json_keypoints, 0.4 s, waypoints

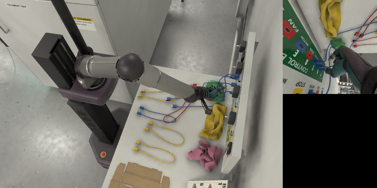R 694 148 207, 71 70 -8, -17 6 -98, 14, tips 15 26 124, 15 67 126, 7 44 74, -10 41 65, -22 39 59. Base. Camera 635 -531 1276, -27 45 -85, 94 30 -14
{"arm": {"points": [608.6, 64.8, 216.3, 697.2, 147.2, 223.8, 691.4, 149.3, 190.3], "thumb": [14.6, 26.3, 123.9], "index": [15.3, 67.1, 125.7], "middle": [6.6, 43.6, 73.6], "ring": [-10.0, 40.7, 65.5], "little": [-21.7, 39.1, 59.4]}, "base": [0.0, 0.0, 0.000]}

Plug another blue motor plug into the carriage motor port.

{"arm": {"points": [548.8, 11.1, 223.2, 595.1, 122.8, 231.9, 594.4, 120.5, 198.0], "thumb": [14.2, 25.8, 123.9], "index": [15.2, 66.8, 125.7], "middle": [6.5, 43.7, 73.8], "ring": [-10.0, 40.6, 64.9], "little": [-21.7, 39.2, 59.2]}}
